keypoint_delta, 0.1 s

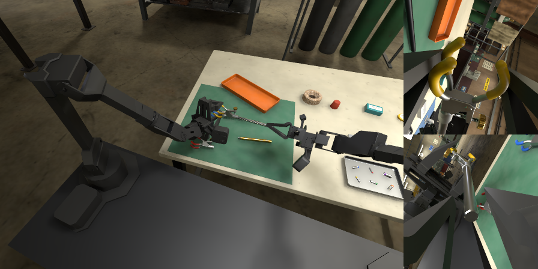R 226 502 441, -88 13 46, 41 69 59, 25. L 69 507 524, 66 20 73, 4 -97 23, 46. Camera 639, 0 78 63, 100 0 0

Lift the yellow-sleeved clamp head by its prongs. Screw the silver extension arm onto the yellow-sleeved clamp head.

R500500500497515490502483510 L500500500500510498500490503
